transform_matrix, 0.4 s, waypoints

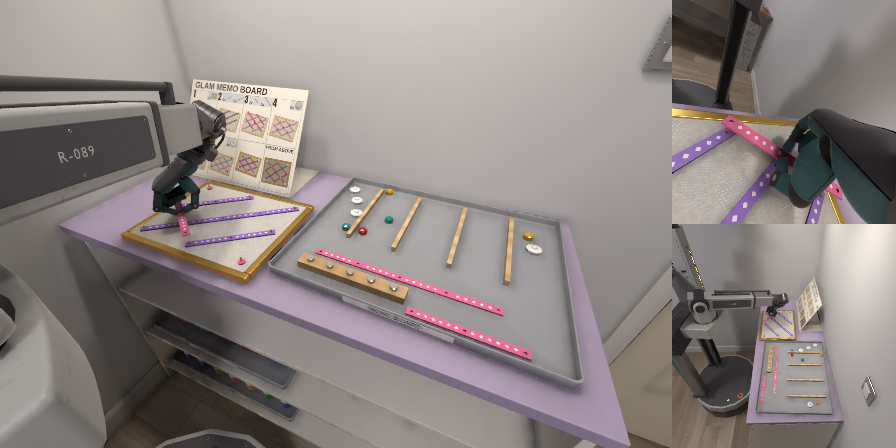R 456 287 49, -4 -8 -100, -86 50 0, 0, tips 18 35 104, 19 59 104, 7 33 76, -8 29 69, -17 31 61. Base. Camera 124 -349 458, 69 42 -58, 51 -86 -1
matrix: -0.501 -0.864 -0.044 0.456 -0.860 0.503 -0.081 0.287 0.092 -0.003 -0.996 0.049; gripper: 0.000; thumb: 0.018 0.035 0.104; index: 0.019 0.059 0.104; middle: 0.007 0.033 0.076; ring: -0.008 0.029 0.069; little: -0.017 0.031 0.061
base: 0.000 0.000 0.000

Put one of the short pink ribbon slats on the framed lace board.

matrix: -0.508 -0.860 -0.053 0.456 -0.856 0.511 -0.083 0.286 0.099 0.003 -0.995 0.039; gripper: 0.001; thumb: 0.018 0.037 0.102; index: 0.019 0.057 0.102; ring: -0.008 0.029 0.068; little: -0.016 0.031 0.063
